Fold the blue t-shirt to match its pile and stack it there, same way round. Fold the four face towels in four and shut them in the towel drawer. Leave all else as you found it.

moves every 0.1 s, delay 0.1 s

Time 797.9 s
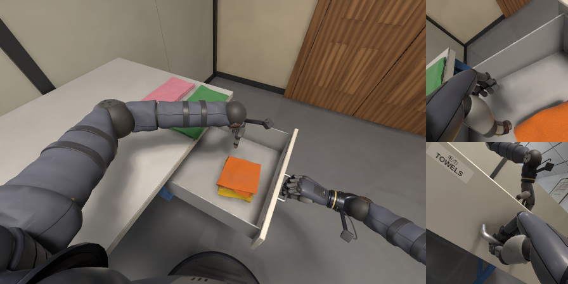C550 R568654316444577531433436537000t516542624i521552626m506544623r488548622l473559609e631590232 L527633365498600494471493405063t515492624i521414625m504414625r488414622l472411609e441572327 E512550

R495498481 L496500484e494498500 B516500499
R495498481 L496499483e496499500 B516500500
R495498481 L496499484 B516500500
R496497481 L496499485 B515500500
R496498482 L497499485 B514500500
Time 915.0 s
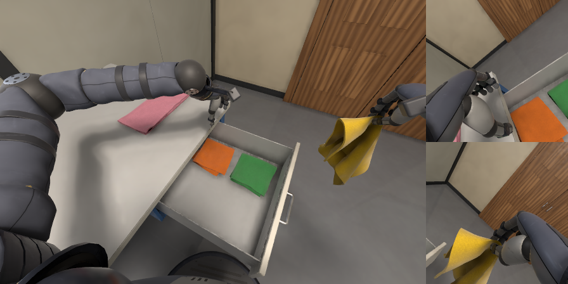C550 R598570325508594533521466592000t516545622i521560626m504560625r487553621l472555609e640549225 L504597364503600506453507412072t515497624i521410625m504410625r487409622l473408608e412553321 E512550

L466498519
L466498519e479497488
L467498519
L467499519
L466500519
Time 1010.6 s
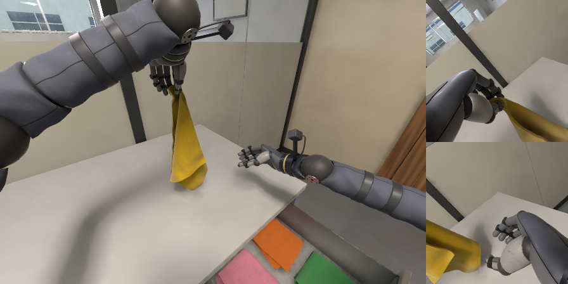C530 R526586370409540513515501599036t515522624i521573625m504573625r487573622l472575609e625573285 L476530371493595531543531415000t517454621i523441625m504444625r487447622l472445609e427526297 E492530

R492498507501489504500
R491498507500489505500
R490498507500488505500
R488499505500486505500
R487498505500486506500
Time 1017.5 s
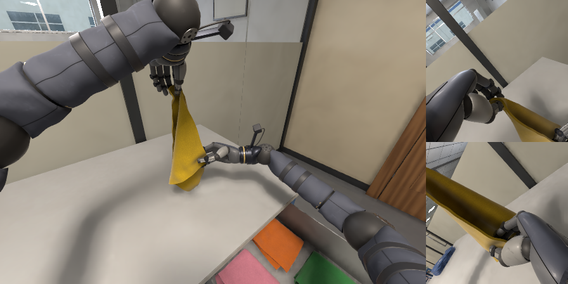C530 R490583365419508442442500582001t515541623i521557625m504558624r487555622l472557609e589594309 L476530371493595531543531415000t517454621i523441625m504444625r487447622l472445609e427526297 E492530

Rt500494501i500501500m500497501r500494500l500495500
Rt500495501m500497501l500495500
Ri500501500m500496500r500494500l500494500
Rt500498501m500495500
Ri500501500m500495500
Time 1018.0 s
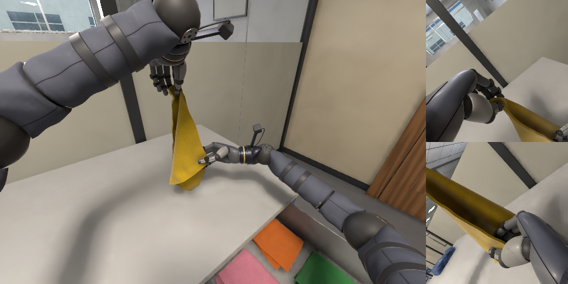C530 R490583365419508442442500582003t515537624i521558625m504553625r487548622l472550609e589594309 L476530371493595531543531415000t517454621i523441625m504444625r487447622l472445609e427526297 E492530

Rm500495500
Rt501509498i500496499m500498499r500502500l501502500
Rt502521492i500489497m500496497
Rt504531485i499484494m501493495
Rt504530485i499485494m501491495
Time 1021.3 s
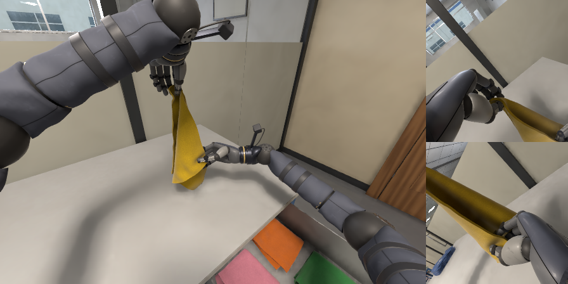C530 R490583365419508443442500582000t515542623i521555625m502549625r487548622l473550609e589594309 L476530371493595531543531415000t517454621i523441625m504444625r487447622l472445609e427526297 E492530

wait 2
R502500501502500499500 L499500498
R504499503504500498500 L498500497
R506498504506500496500e504490503 L497500497e495497497
R508497505507500495500 L497500496e495494496
R510495507509500494500 L496499494e493494495
R512494509510501493500 L496500492e492495495
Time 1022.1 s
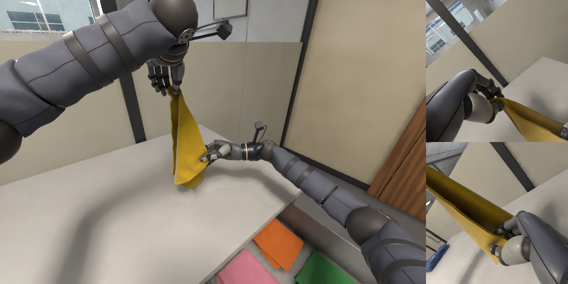C530 R493583367419517444442497582000t515542623i521555625m502549625r487548622l473550609e591590310 L475530369492595531543531415000t517454621i523441625m504444625r487447622l472445609e425525296 E492530

R513493510511501492500 L496500491e492497496
R513492509511501492500 L497501491
R513491509511501492500 L498501492
R514491510511502491500 L499501491
R516491510511502491500 L500501490
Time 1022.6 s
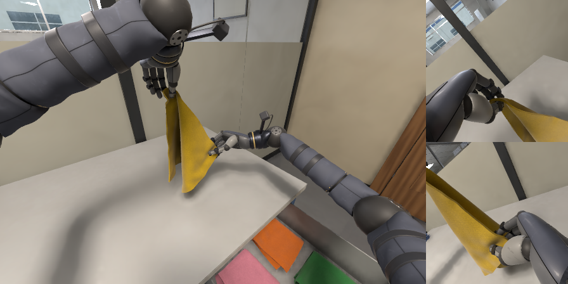C530 R500580372422539451442488581000t515542623i521555625m502549625r487548622l473550609e593583311 L473530365492595531543531416000t517454621i523441625m504444625r487447622l472445609e421524295 E492530

R517490508510501491500 L501503489
R518488507510500491500 L502504487499499500500e496494495
R520486507511500492500i498484493 L504506485e497488492
R521485506511500492500l500499500 L506507483500498501500e498487492
R521483504510501491500t504528486 L507508483e500487493
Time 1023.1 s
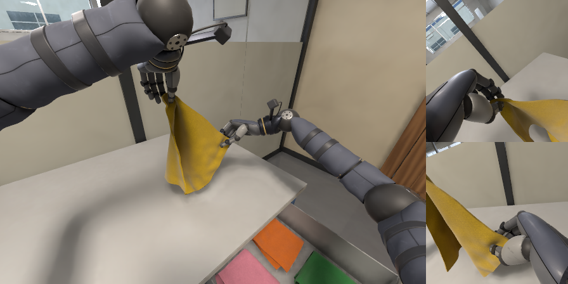C530 R510574377430561462442482579000t515542623i521556625m502549625r487548622l473550609e597574311 L474532358492595530544531416000t517454621i523441625m504444625r487447622l472445609e419521292 E492530

R521483503510501491500 L508508484499498501500e502486492
R520483502511501492500 L508509485e503487492
R518483502511502492500 L509510487500499500500e504487493
R517482501510503492500 L510511488500499500500e505487493
R516482499510504492500 L510512488500499500500e507487493
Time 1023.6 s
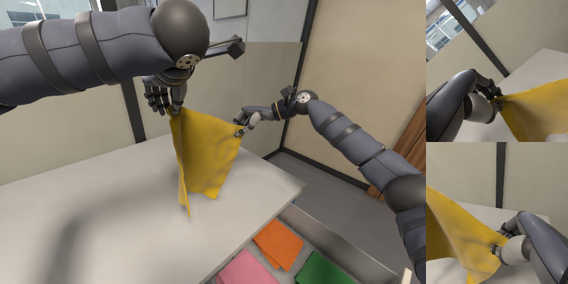C530 R522566380440577478440475576000t514543623i519556625m502549625r487548622l473549609e602566310 L478538350490595530547531417000t517454621i523441625m504444625r487447622l472445609e419514288 E492530

R516481497511504492500 L510513488500499500500e508488493
R515479497511503492500 L511514488501499501500e509488494
R515480496510503493500 L510515488501499501500e510489495
R512482496509503494500 L509515490501499501500e509493498
R510485496507503494500 L508513492501499500500e508498501
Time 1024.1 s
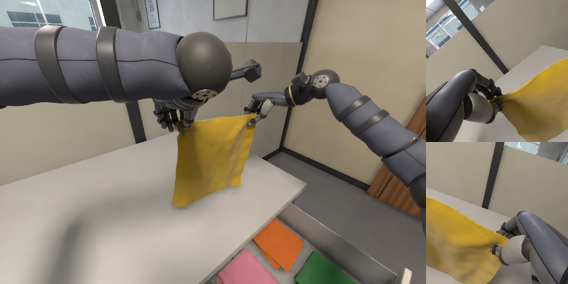C530 R531556380452588498441469575000t514543623i519556625m502549625r487548622l473549609e608559305 L484545344488594531548533419000t517454621i523441625m504444625r487447622l472445609e424508285 E492530

R507488497505503496500 L506510494
R505492498504502497500 L504507496
R502495499 L502504498
R500498499 L501501499
hold
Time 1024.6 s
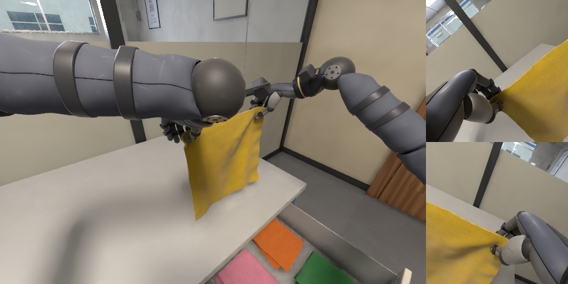C530 R535550379458590509442466574000t514543623i519556625m502549625r487548622l473549609e611556303 L487550341488594532549534419000t517454621i523441625m504444625r487447622l472445609e427508286 E492530

hold
hold
hold
hold
hold
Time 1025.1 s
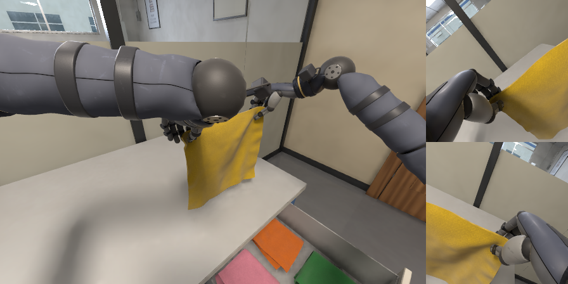C530 R535550379458590508442466574000t514543623i519556625m502549625r487548622l473549609e611556303 L487550341488594532549534419000t517454621i523441625m504444625r487447622l472445609e427508286 E492530

hold
hold
hold
hold
hold
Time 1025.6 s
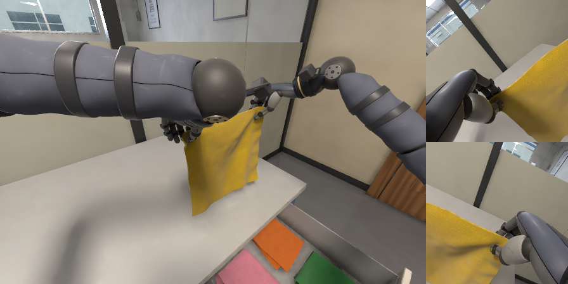C530 R535550379458590508442466574000t514543623i519556625m502549625r487548622l473549609e611556303 L487550341488594532549534419000t517454621i523441625m504444625r487447622l472445609e427508286 E492530

hold
hold
hold
hold
hold
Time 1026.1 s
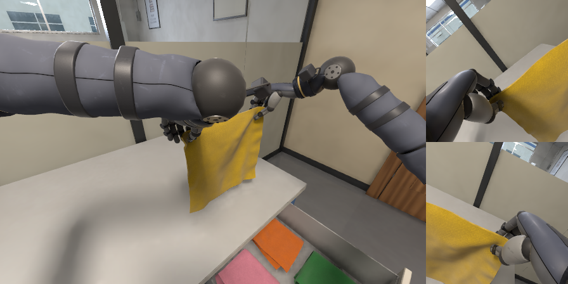C530 R535550379458590508442466574000t514543623i519556625m502549625r487548622l473549609e611556303 L487550341488594532549534419000t517454621i523441625m504444625r487447622l472445609e427508286 E492530

hold
hold
hold
hold
hold
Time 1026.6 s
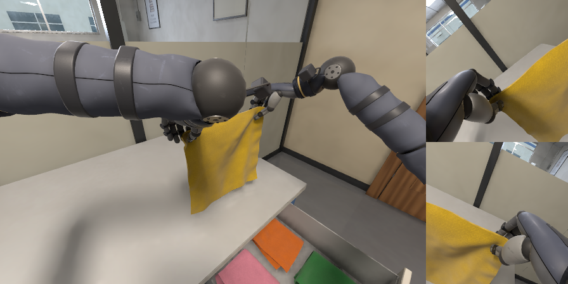C530 R535550379458590508442466574000t514543623i519556625m502549625r487548622l473549609e611556303 L487550341488594532549534419000t517454621i523441625m504444625r487447622l472445609e427508286 E492530

hold
hold
hold
hold
hold
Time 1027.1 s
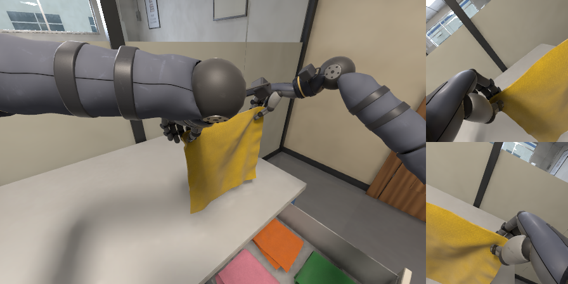C530 R535550379458590508442466574000t514543623i519556625m502549625r487548622l473549609e611556303 L487550341488594532549534419000t517454621i523441625m504444625r487447622l472445609e427508286 E492530

hold
hold
hold
hold
hold
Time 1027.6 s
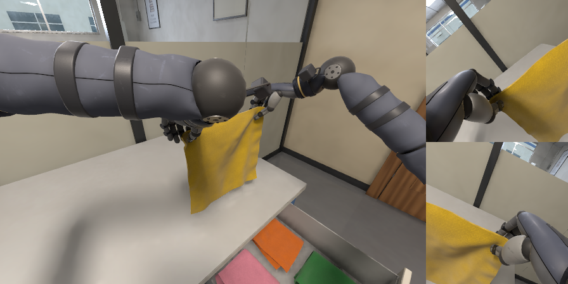C530 R535550379458590508442466574000t514543623i519556625m502549625r487548622l473549609e611556303 L487550341488594532549534419000t517454621i523441625m504444625r487447622l472445609e427508286 E492530

hold
hold
hold
hold
hold
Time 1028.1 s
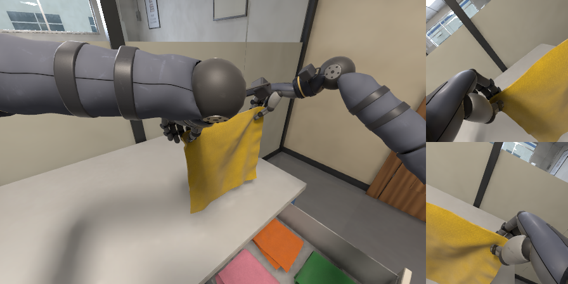C530 R535550379458590508442466574000t514543623i519556625m502549625r487548622l473549609e611556303 L487550341488594532549534419000t517454621i523441625m504444625r487447622l472445609e427508286 E492530

hold
hold
hold
hold
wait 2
R501500498 L501500498501500501500
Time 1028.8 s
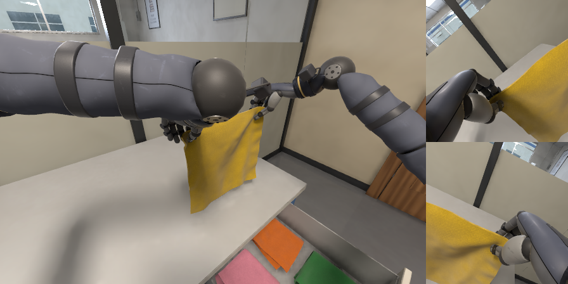C530 R535550379458590508442466574000t514543623i519556625m502549625r487548622l473549609e611556303 L487550341488594532549534419000t517454621i523441625m504444625r487447622l472445609e427508286 E492530

R502500496 L502500496
R503500494501500501500 L503500494e504495497
R504500492 L503500492501500500500e505492494
R505501490501500501500 L504501489e506491493
R506502488 L505502487501500501500e508491493
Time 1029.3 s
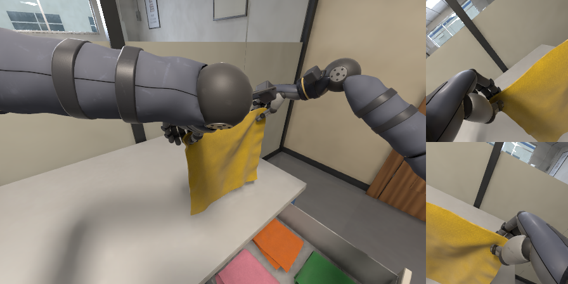C530 R536551376457590509442465574000t514543623i518556625m502549625r487548622l473549609e613557301 L488550338487593534548536420000t517454621i523441626m504444625r487447622l472445609e428506284 E492530

R506503487501500501500 L506503488e508493496
R505504488 L505504488501500501500e506496498
R505504489 L504505488e506495496
R504505489500500500500 L504505488e507493494
R503506488 L504506488e507492494
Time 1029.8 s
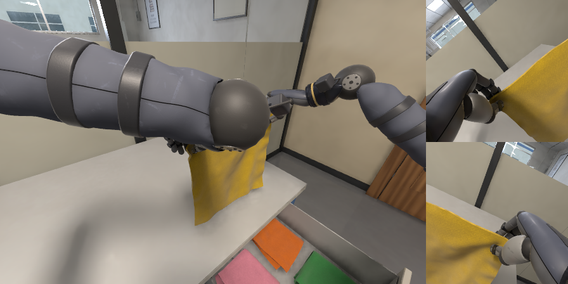C530 R539553369456589511443463573000t514543623i518556625m502549625r487548622l473549609e619559295 L491553331486593535548538421000t517454621i523441626m504444625r487447622l472445609e432502282 E492530

R503507488 L503507488e506493494
R503508490 L502508490
R502510492 L501509491
R501511495 L501511495
R500512498 L500513498500499500500
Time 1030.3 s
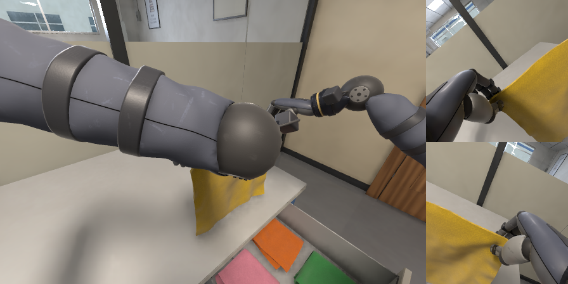C530 R541557364456589511443463573000t514543623i518556625m502549625r487548622l473549609e623560290 L492557326486593535548537421000t517454621i523441626m504444625r487447622l472445609e434500280 E492530

R498513501 L498513501
R497512504 L497512503500498500500
R496510505 L496509505
R496508504 L496507505500499500500
R497504503 L497505504500499500500
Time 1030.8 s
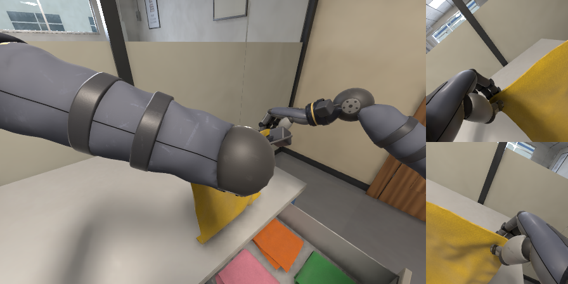C530 R539564365456589510443463573000t514543623i518556625m502549625r487548622l473549609e624563289 L491563327485593535550538422000t517454621i523441626m504444625r487447622l472445609e436502282 E492530

R497503503 L497504503500499500500
R496506505 L496506504
R494510507e498499503 L494510506
R491515511e496502505 L491515511
R489518514 L489519514
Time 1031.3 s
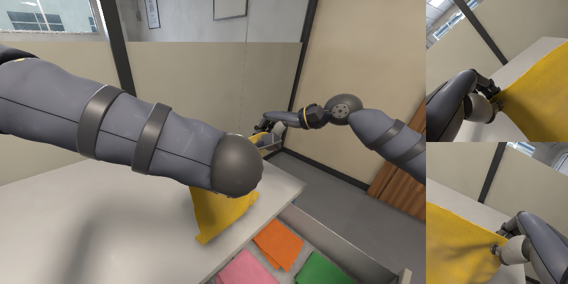C530 R537568368456589511443463573000t514543623i518556625m502549625r487548622l473549609e622563291 L489568330484593535551538422000t517454621i523441626m504444625r487447622l472445609e435504284 E492530

R488521515 L488520515e494509506
R488521516 L487520515e493511506
R488520516 L487519515e489516510
R487519516 L487520516
R487519516501500500500 L486520517
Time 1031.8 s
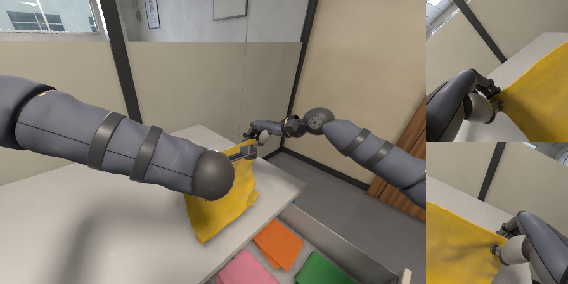C530 R530579377456589510442463573000t514543623i518556625m502549625r487548622l473549609e617567297 L482579339484593534551537422000t517454621i523441626m504444625r487447622l472445609e430510289 E492530

R487519516 L487519516
R487519516 L487518516501500500500
R487518517501500501500 L486518516
R487518517 L486518516501500501500
R487518517501501501500 L486518517501500501500e492517507
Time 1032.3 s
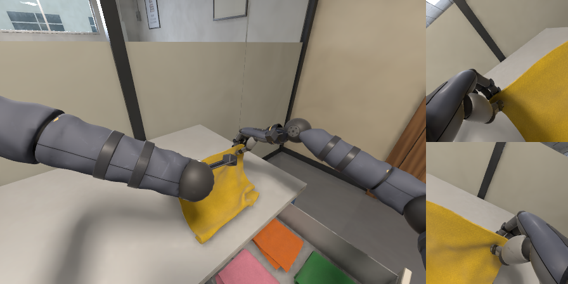C530 R523590386455589511442462572000t514543623i518556625m502549625r487548622l473549609e609572303 L475589348484592535550538423000t517454621i523441626m504444625r487447622l472445609e426518293 E492530

R487518517502501501500 L486517517502500501500e488522508
R486518517 L486518517
R486517517 L486518517
R486517517501500501500 L486517517501500500500
R486517517502500501500e481507509 L486516517502500501500
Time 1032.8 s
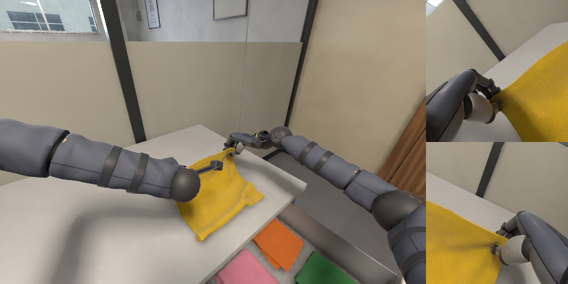C530 R515599396454588513443460572000t514543623i518556625m502549625r487548622l473549609e600577309 L467599358483591537550540423000t517454621i523441626m504444625r487447622l472445609e421527296 E492530

R486517518502500501500 L486516517502500501500
R486515518 L486517517502500501500
R486516517501501501500 L486516517
R489513514502501501500 L488513514e499508502
R493509510 L491508509501500500500
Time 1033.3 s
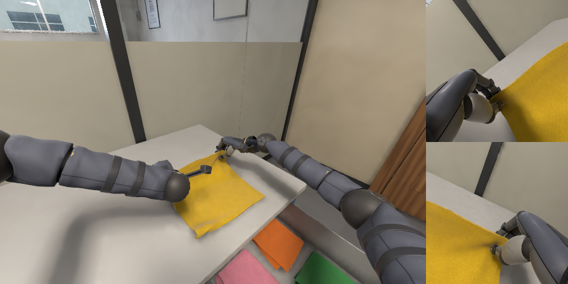C530 R508609405453587515444457571000t514543623i518556625m502549625r487548622l473549609e587582314 L459608367481590539549543424000t517454621i523441626m504444625r487447622l472445609e418535298 E492530

R497503505 L496503504
hold
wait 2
R500500500
hold
E502508
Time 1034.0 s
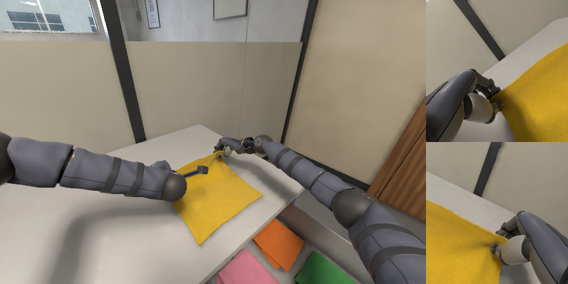C530 R506610407452586516444456571000t514543623i518556625m502549625r487548622l473549609e583583315 L458610369481590540549543425000t517454621i523441626m504444625r487447622l472445609e418536298 E492530

L500500500 E507526
E511545
E512549
E509535
hold
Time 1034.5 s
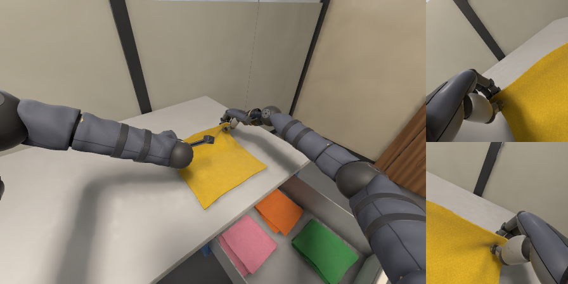C540 R514606408453586518448456573000t514543623i518556625m502549625r487548622l473549609e587580313 L464606372483590540546543423000t517454621i523441626m504444625r487447622l472445609e421532303 E494540

hold
hold
hold
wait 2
R501497498 L501497498
R503493497 L503493496
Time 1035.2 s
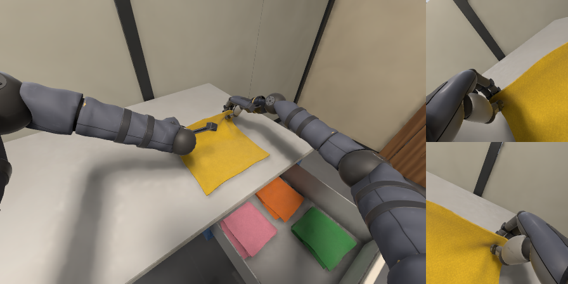C542 R516605408453587518448456574000t514543623i518556625m502549625r487548622l473549609e588579312 L466605373484590541545543422000t517454621i523441626m504444625r487447622l472445609e422531304 E495542

R505489495 L504489494
R506487492 L506487492501500501500
R508485489501500501500 L508485490
R510484486 L511484487
R513485484 L512485484501500501500
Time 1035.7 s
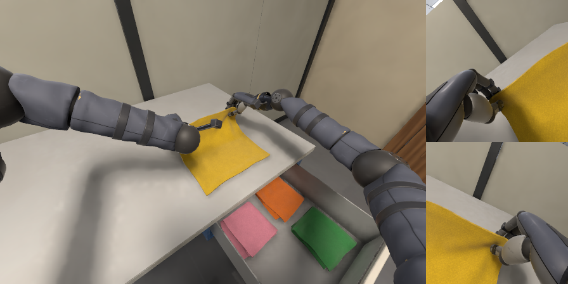C542 R519599404453586520449455573000t514543623i518556625m502549625r487548622l473549609e594577310 L469598369483589542545545422000t517454621i523441626m504444625r487447622l472445609e423528303 E495542

R514488482501499501500e523493488 L513489482
R514491482 L515491482501500501500e506503503
R515493481501500501500 L515493481502500501500
R515496480502500502500 L515497480502500501500
R515498479502500502500 L515498480502500501500
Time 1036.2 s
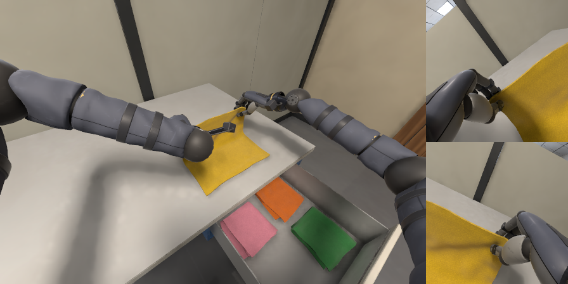C542 R527593394451585521449453572000t514543623i518556625m502549625r487548622l473549609e606574303 L477593359482588544544547424000t517454621i523441626m504444625r487447622l472445609e426526304 E495542

R515501480502500501500 L516501480502500501500
R514503480502500501500 L515504480502500501500
R514505480502500502500 L514506480502499502500e522502504
R514508480502499502500 L514507481503499502500
R514510481503499502500 L515509481503500502500
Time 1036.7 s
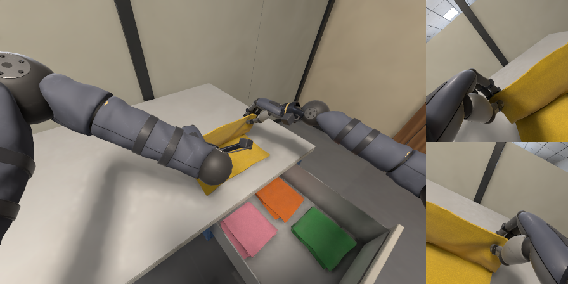C542 R535595383449582525451448570000t514543623i518556625m502549625r487548622l473549609e618575292 L485594348479585548543552426000t517454621i523441626m504444625r487447622l472445609e435527306 E495542

R513511482503500503500 L514512482503500502500
R512514483503500503500 L512515484504500502500e519519507
R511517485503500502500 L511517485504500502500e518523507
R510519486503500502500 L510519486503500502500e524515503
R509520488503500502500 L510520487503500502500e531504499
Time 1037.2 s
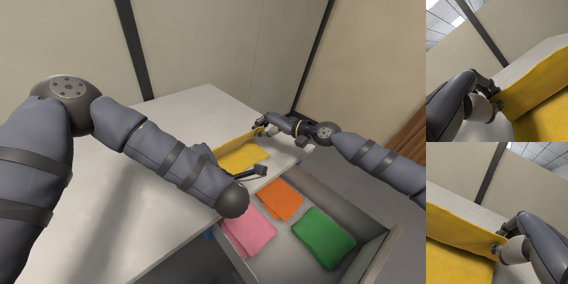C542 R542602374446578530453442567000t514543623i518556625m502549625r487548622l473549609e625579281 L492602339476581553541558430000t517454621i523440626m504444625r487447622l472445609e446536309 E495542

R507521489503499502500 L509521488503500502500e531503498
R506521490503499502500 L507521490503500502500e530506497
R505520492502500502500 L505519492502500501500e522509498
R503517495 L504516494501500501500e517508498
R502513497501500501500 L502513497501500501500e513505498
